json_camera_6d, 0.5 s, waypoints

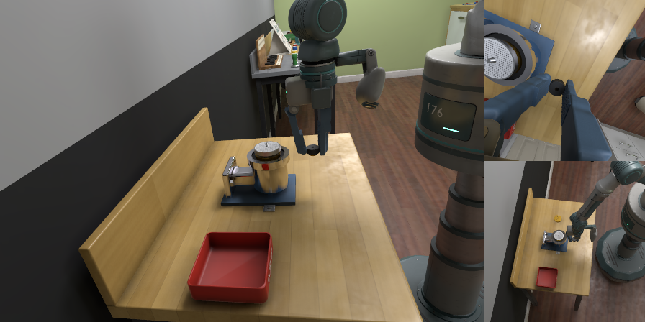R 161 -28 628, 13 88 45, 99 -9 -12, 25. Base. Camera 389, -14 -88 -45
{"arm": {"position": [0.161, -0.028, 0.628], "rotation": [0.064, -0.465, 0.883, 0.989, -0.088, -0.118], "gripper": 0.025}, "base": [0.000, 0.000, 0.000]}

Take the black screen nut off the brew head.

{"arm": {"position": [0.186, 0.032, 0.641], "rotation": [0.845, -0.341, 0.411, 0.517, 0.326, -0.792], "gripper": 0.000}, "base": [0.000, 0.000, 0.000]}
